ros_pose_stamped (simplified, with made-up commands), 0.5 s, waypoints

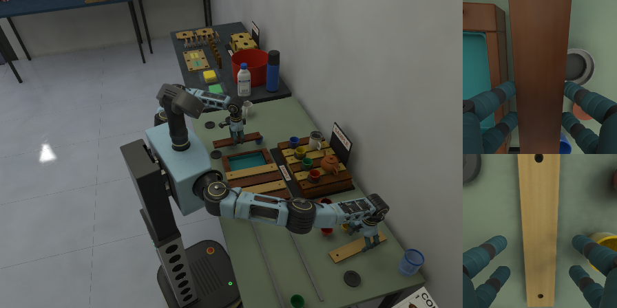R 553 -507 900, 0 0 -100, 12 99 0, 65, tips 19 -41 131, 19 40 131, -19 40 131, -19 -41 131. L 432 250 934, 0 1 -100, 27 96 1, 42, tips 19 29 130, 19 -30 131, -19 -29 131, -19 29 131. Base. Camera -203 -870 2072, 34 63 -70, 86 -51 -4
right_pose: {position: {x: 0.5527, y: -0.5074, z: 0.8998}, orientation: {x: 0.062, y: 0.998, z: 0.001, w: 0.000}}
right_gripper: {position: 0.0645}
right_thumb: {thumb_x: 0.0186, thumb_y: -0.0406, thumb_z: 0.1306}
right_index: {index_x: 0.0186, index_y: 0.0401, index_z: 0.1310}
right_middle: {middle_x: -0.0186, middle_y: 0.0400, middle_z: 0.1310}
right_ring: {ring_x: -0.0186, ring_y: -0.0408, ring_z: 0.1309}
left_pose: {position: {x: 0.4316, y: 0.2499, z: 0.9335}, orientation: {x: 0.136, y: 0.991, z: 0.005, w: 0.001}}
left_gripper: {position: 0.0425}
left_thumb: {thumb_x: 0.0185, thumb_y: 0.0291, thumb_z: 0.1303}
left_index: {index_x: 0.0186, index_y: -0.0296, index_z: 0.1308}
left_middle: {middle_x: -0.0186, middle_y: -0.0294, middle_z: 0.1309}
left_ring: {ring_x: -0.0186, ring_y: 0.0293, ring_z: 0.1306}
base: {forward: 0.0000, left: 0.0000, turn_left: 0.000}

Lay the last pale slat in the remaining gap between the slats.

right_pose: {position: {x: 0.5527, y: -0.5079, z: 0.8996}, orientation: {x: 0.062, y: 0.998, z: 0.001, w: 0.000}}
right_gripper: {position: 0.0644}
right_thumb: {thumb_x: 0.0186, thumb_y: -0.0404, thumb_z: 0.1306}
right_index: {index_x: 0.0186, index_y: 0.0402, index_z: 0.1311}
right_middle: {middle_x: -0.0186, middle_y: 0.0401, middle_z: 0.1311}
right_ring: {ring_x: -0.0186, ring_y: -0.0405, ring_z: 0.1309}
left_pose: {position: {x: 0.4251, y: 0.1541, z: 0.9200}, orientation: {x: 0.153, y: 0.988, z: 0.001, w: 0.003}}
left_gripper: {position: 0.0278}
left_thumb: {thumb_x: 0.0185, thumb_y: 0.0206, thumb_z: 0.1282}
left_index: {index_x: 0.0186, index_y: -0.0161, index_z: 0.1273}
left_middle: {middle_x: -0.0186, middle_y: -0.0159, middle_z: 0.1275}
left_ring: {ring_x: -0.0186, ring_y: 0.0158, ring_z: 0.1271}
base: {forward: 0.0000, left: -0.0001, turn_left: 0.000}
